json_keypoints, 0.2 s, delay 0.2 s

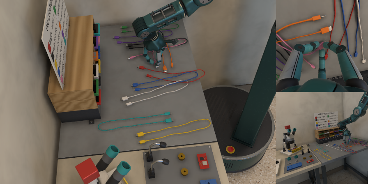R 358 239 35, -7 5 -100, 18 98 4, 14, tips 0 -18 154, 10 6 153, -14 8 153. Base. Camera -121 1105 1058, 35 -51 -78, -86 -50 -6
{"arm": {"points": [366.2, 232.6, 155.0, 355.3, 222.2, 34.8, 361.3, 255.5, 36.1], "thumb": [0.0, -17.7, 153.6], "index": [10.2, 5.9, 153.5], "middle": [-14.1, 8.2, 153.3]}, "base": [0.0, 0.0, 0.000]}

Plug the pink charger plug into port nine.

{"arm": {"points": [365.7, 230.1, 164.9, 359.0, 229.5, 44.6, 362.5, 249.1, 46.0], "thumb": [0.0, -9.3, 149.1], "index": [4.1, 2.6, 149.3], "middle": [-5.9, 3.5, 148.8]}}
